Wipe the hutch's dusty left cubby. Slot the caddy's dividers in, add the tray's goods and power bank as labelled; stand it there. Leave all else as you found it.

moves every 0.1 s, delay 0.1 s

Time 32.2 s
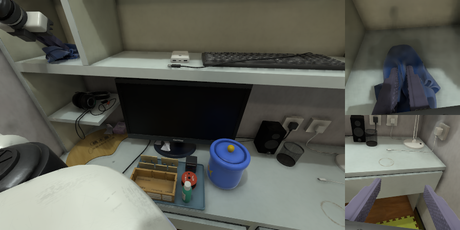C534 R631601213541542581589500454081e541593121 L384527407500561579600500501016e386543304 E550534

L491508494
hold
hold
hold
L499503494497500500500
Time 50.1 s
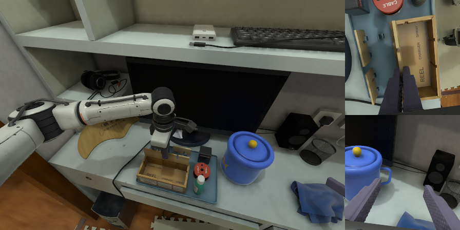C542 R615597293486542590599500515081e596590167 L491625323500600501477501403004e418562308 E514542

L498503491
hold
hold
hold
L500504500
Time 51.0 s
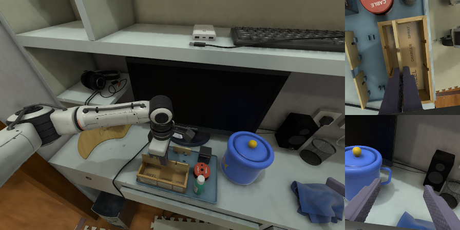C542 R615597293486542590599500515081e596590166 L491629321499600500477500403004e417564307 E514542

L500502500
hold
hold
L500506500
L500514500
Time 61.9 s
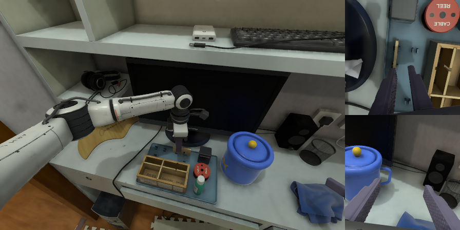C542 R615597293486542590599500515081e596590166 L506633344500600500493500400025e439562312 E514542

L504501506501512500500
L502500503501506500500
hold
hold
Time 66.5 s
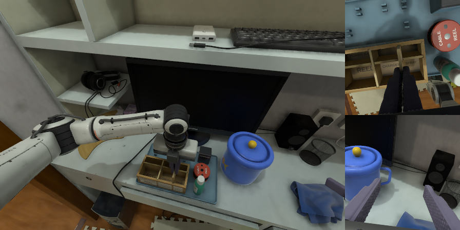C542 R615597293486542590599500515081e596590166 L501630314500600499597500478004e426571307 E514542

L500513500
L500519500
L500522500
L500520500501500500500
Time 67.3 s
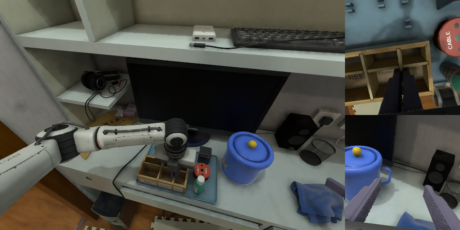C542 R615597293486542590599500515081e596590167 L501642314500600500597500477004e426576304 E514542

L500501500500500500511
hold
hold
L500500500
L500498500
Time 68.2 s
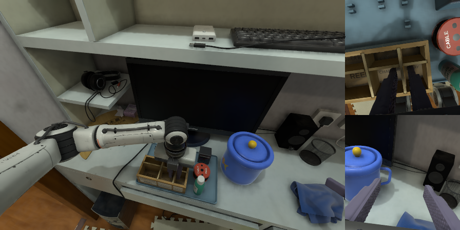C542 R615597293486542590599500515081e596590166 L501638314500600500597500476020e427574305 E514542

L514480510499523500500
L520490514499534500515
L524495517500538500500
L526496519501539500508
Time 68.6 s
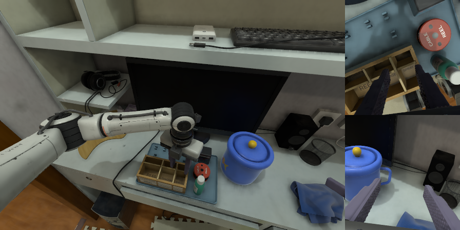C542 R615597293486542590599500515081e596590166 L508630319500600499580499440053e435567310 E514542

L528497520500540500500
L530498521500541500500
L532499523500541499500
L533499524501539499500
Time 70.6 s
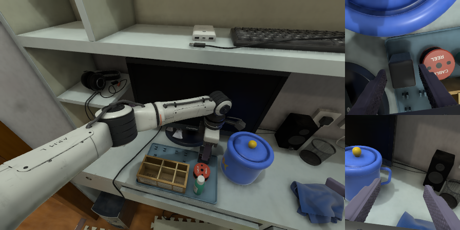C542 R615597293486542590599500515081e596590166 L534636338500600500476500403061e467561307 E514542

L500501500500500500460
hold
L500500500500500500460
L500500500500500500490
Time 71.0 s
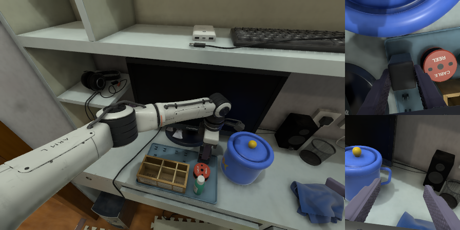C542 R615597293486542590599500515081e596590166 L534637338500600500476500403043e467561307 E514542

L500499500500500500490
L500492500500500500490
L500483500
L500470500
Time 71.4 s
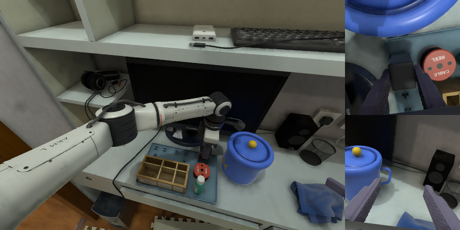C542 R615597293486542590599500515081e596590166 L534635338500600500476500403043e466560307 E514542

L499461497
L495466483
L488477470e478493509
L470488469
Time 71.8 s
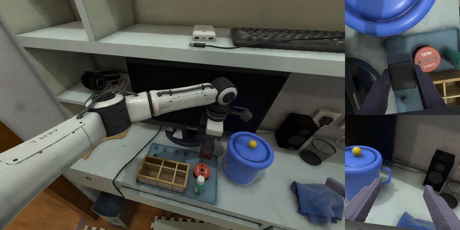C542 R615597293486542590599500515081e596590166 L532620331500600501476501403043e459554311 E514542

L454497473
L445502475498499501500
L443502477
L445502478
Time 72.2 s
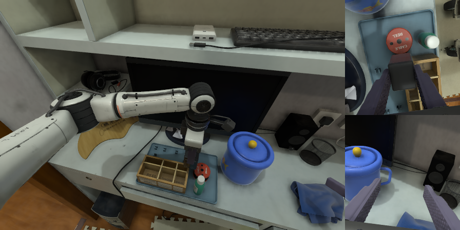C542 R615597293486542590599500515081e596590166 L510619320500600501477501403043e435557313 E514542

L451502481
L464503486
L478502491
L490501495
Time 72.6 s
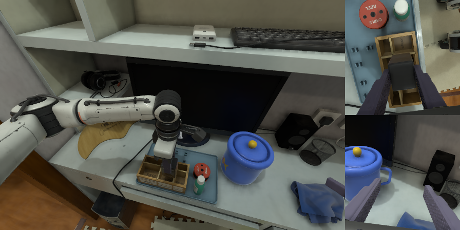C542 R615597293486542590599500515081e596590167 L495620314500600501477501403043e421558310 E514542

L497500499500499500500
hold
hold
L500506500
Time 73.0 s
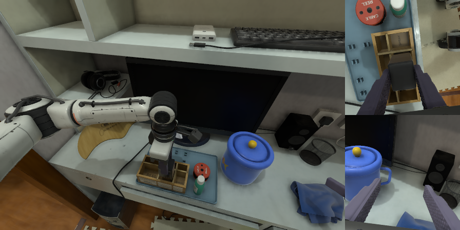C542 R615597293486542590599500515081e596590166 L493620313500600500478500403043e419559309 E514542

L500512500
L500517500e500503499
L500520500
L500521500
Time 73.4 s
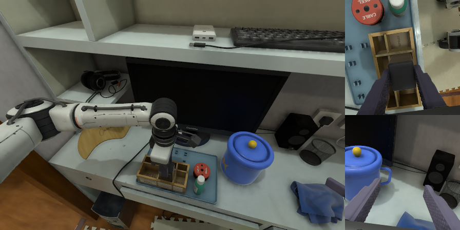C542 R615597293486542590599500515081e596590166 L493626313500600500478500403043e418560309 E514542

L500521500
L500518500
L500514500
L500507500
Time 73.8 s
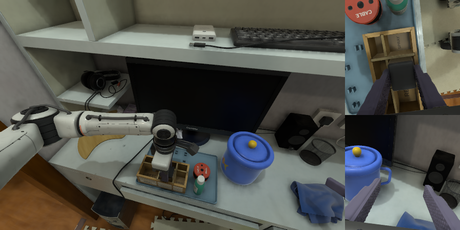C542 R615597293486542590599500515081e596590166 L493635313500600500478500403043e418564308 E514542

L500502500
hold
hold
L500501500500500500513
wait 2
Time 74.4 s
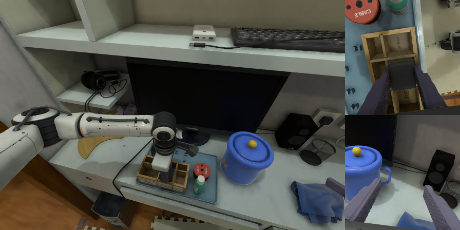C542 R615597293486542590599500515081e596590167 L493636313500600500478500403045e418565307 E514542

hold
L500496500
L500490500
L502481499500496500500
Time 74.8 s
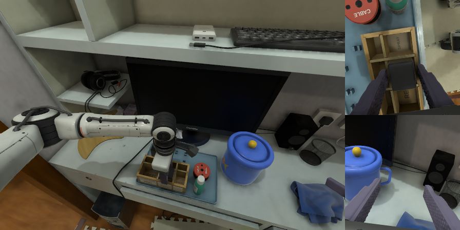C542 R615597293486542590599500515081e596590166 L493635313500600500478500403056e418564308 E514542

L507472498500491500497
L516472495500481500500
L526479491500469501500
L535486489500461500500
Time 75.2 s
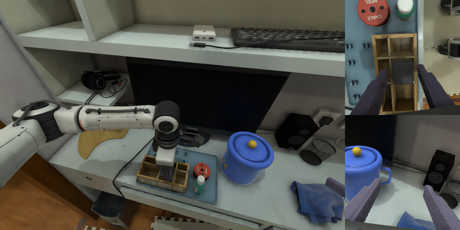C542 R615597293486542590599500515081e596590167 L497625312500600501493501400056e422561309 E514542

L541491487500459500500
L542495486499461500493
L539498487500466500500e540504498
L530499490500474499500e529501498
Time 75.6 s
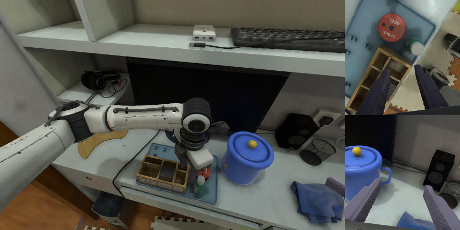C542 R615597293486542590599500515081e596590167 L514620307499600500550500414046e440564311 E514542

L520500494500483499500
L510500497500491499500
L504500499
hold
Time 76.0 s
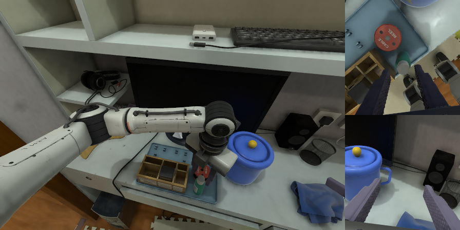C542 R615597293486542590599500515081e596590166 L523620304500600500573500432046e450564310 E514542

hold
hold
L500505500
L500510500
L499514500
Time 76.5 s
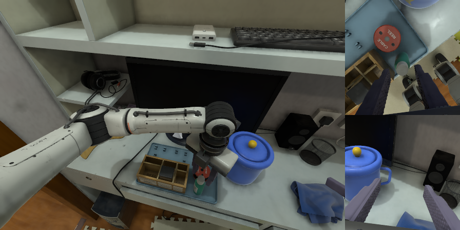C542 R615597293486542590599500515081e596590167 L524621304500600500573500432046e449565310 E514542

L500517500
L500515500
L500511500
L500506500
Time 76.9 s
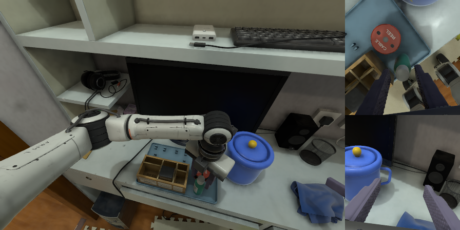C542 R615597293486542590599500515081e596590167 L524628304500600500573500431046e449568309 E514542

hold
hold
L500500500501500500460
L500500500501500500460
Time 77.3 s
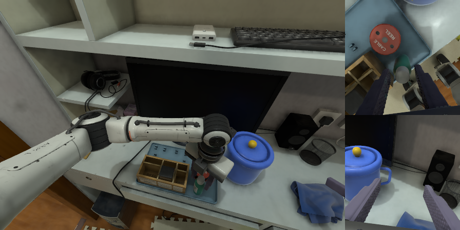C542 R615597293486542590599500515081e596590166 L524629304500600500573500432046e449568309 E514542

L500500500500500500460
hold
L500500500500500500460
L500500500500500500476
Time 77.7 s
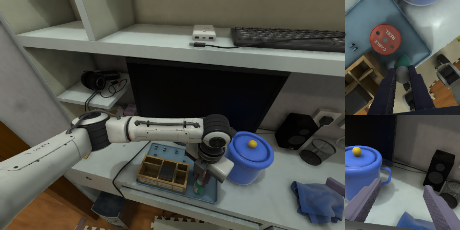C542 R615597293486542590599500515081e596590166 L524629304500600500573500432024e449568309 E514542

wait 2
L500496500
L500490500
L500481500
L500470500e503482506
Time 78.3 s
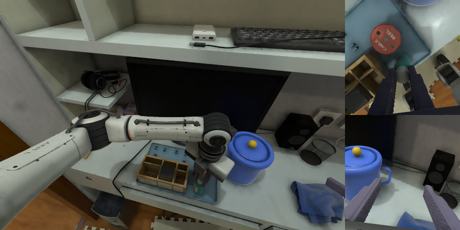C542 R615597293486542590599500515081e596590166 L524626304500600500573500432023e449567309 E514542

L500461500e504470509
L500459500e504466509
L491466504e493467509
L474477510e475478507
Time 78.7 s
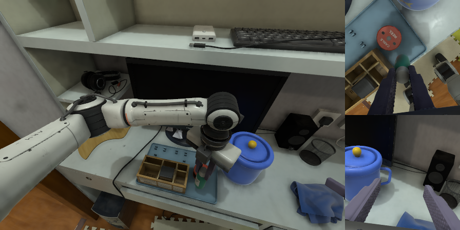C542 R615597293486542590599500515081e596590167 L524612304500600501573500431023e450557312 E514542

L463492514e462492504
L462506514
L472514511
L486515506
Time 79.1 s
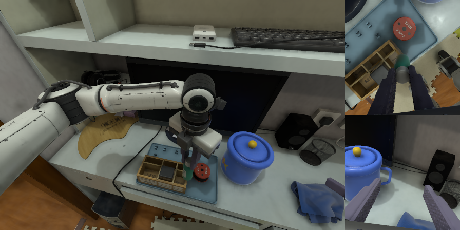C542 R615597293486542590599500515081e596590166 L508608309501600500573500432023e433553313 E514542

L495511502500500501500
hold
hold
hold
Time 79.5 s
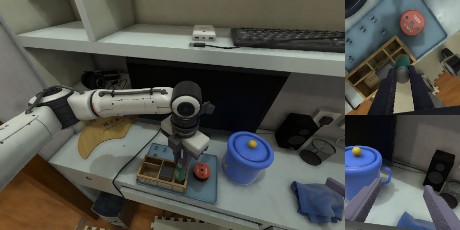C542 R615597293486542590599500515081e596590166 L506612310500600500573500431023e432554313 E514542

hold
L500506500
L500512500
L500517500
L500521500
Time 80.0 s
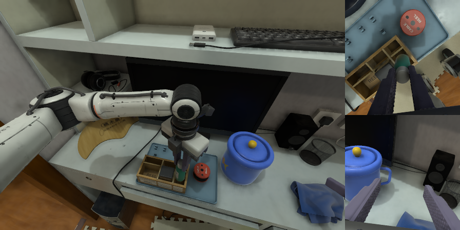C542 R615597293486542590599500515081e596590166 L506615310500600500573500431023e431556313 E514542

L500522500
L500521500
L500518499
L500514499
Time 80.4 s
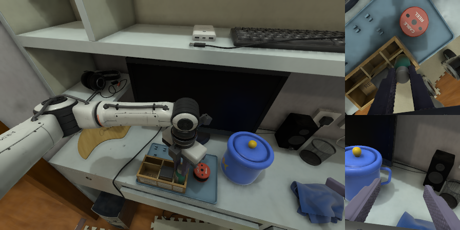C542 R615597293486542590599500515081e596590166 L506625310500600500573500431023e431561311 E514542

L500508500
hold
hold
L500501500500500500517
hold
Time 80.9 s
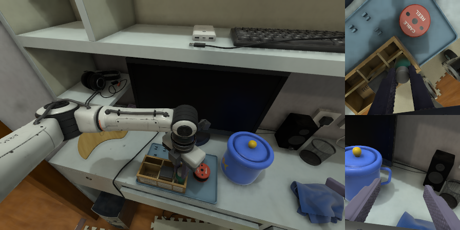C542 R615597293486542590599500515081e596590167 L506627310500600500573500431023e431562311 E514542

hold
hold
hold
hold
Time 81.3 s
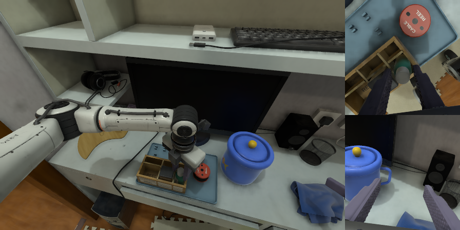C542 R615597293486542590599500515081e596590166 L506628310500600500573500432040e431562311 E514542

R499500500 L500498500
R492503500497498499500 L500493500
R483507499494496498500 L500486500
R468513499489493496500 L497475501
R454518499484490494500 L494464503500500500513e495479505
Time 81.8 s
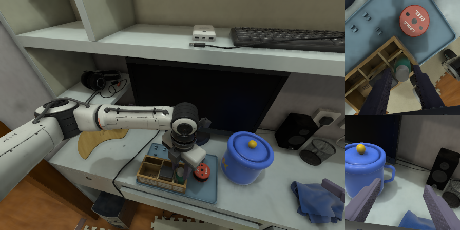C542 R611599293484546587598499518081e597589166 L506625310500600500573500431040e431561311 E514542

R445521498481488493500 L484459506
R444522497481487493500 L474459509500500500522
R452519497483488494500 L473467509
R461515498486491495500 L476475508
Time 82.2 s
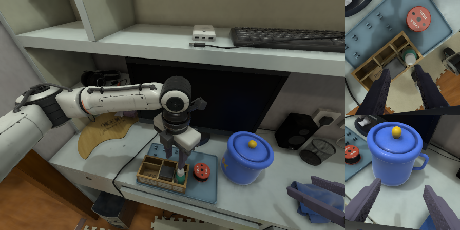C542 R586609292476571566593496538081e616578178 L498606313501600501573500431062e422550312 E514542

R466513499488492496500e529482542 L478479508e481480497
R469511499489492496500e518495545 L479483508499500501504e480478496
R472508501490493496500e507510546 L478489508e480487494
R473507503491493496500e497520547 L477493508
